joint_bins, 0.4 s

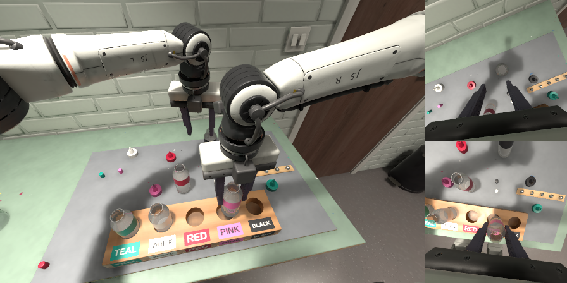R joints 116 31 -106 124 -73 76 -92, 331 -93 129, 0 -1 -100, 0 -100 1, 46. L joints 104 0 -99 63 -81 81 -131, 554 -48 152, 18 -4 -98, -24 -97 0, 59. Torso joints 334. Base. Camera 151 -14 490, 71 -13 -69, -18 -98 0

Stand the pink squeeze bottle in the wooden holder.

125 122 127 125 125 125 131 85 117 96 130 65 127 124 81 117 128 128 128 128
